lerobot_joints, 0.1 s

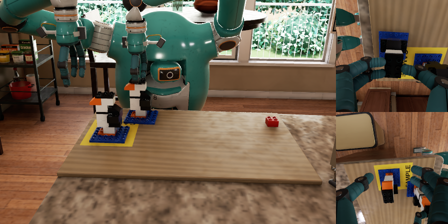R joints 116 79 -63 103 111 -107 -118, 460 -252 176, 1 0 -100, -99 11 -1, 70, tips 0 -44 145, 12 43 145, -12 43 145. L joints 154 32 -100 98 -47 73 77, 361 -80 133, 0 1 -100, 99 -12 0, 25, tips 0 24 129, 12 -18 130, -12 -18 130. Torso joints 419. Base. Camera 1361 -25 438, -93 3 -38, 3 100 1
{"right_j1.pos": 116.3, "right_j2.pos": 79.0, "right_j3.pos": -63.3, "right_j4.pos": 103.1, "right_j5.pos": 110.8, "right_j6.pos": -106.9, "right_j7.pos": -118.5, "right_grip.pos": 56, "right_thumb_x.pos": 0.0, "right_thumb_y.pos": -44.2, "right_thumb_z.pos": 144.5, "right_index_x.pos": 11.5, "right_index_y.pos": 43.3, "right_index_z.pos": 145.2, "right_middle_x.pos": -11.5, "right_middle_y.pos": 42.9, "right_middle_z.pos": 145.5, "left_j1.pos": 153.9, "left_j2.pos": 32.5, "left_j3.pos": -99.9, "left_j4.pos": 97.7, "left_j5.pos": -46.9, "left_j6.pos": 72.6, "left_j7.pos": 76.9, "left_grip.pos": 20, "left_thumb_x.pos": 0.0, "left_thumb_y.pos": 24.1, "left_thumb_z.pos": 129.1, "left_index_x.pos": 11.5, "left_index_y.pos": -18.3, "left_index_z.pos": 130.4, "left_middle_x.pos": -11.5, "left_middle_y.pos": -18.3, "left_middle_z.pos": 130.2, "t1.pos": 419.4, "forward.pos": 0.0, "left.pos": 0.0, "turn_left.pos": 0.0}

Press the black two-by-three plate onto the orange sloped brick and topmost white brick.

{"right_j1.pos": 116.3, "right_j2.pos": 79.0, "right_j3.pos": -63.4, "right_j4.pos": 103.0, "right_j5.pos": 110.8, "right_j6.pos": -106.9, "right_j7.pos": -118.6, "right_grip.pos": 56, "right_thumb_x.pos": 0.0, "right_thumb_y.pos": -44.3, "right_thumb_z.pos": 144.5, "right_index_x.pos": 11.5, "right_index_y.pos": 42.7, "right_index_z.pos": 144.7, "right_middle_x.pos": -11.5, "right_middle_y.pos": 42.8, "right_middle_z.pos": 145.6, "left_j1.pos": 153.3, "left_j2.pos": 32.0, "left_j3.pos": -100.4, "left_j4.pos": 98.2, "left_j5.pos": -47.5, "left_j6.pos": 71.6, "left_j7.pos": 77.3, "left_grip.pos": 8, "left_thumb_x.pos": 0.0, "left_thumb_y.pos": 18.0, "left_thumb_z.pos": 127.4, "left_index_x.pos": 11.5, "left_index_y.pos": -13.5, "left_index_z.pos": 129.2, "left_middle_x.pos": -11.5, "left_middle_y.pos": -13.5, "left_middle_z.pos": 128.9, "t1.pos": 419.1, "forward.pos": -0.1, "left.pos": -0.1, "turn_left.pos": 0.0}
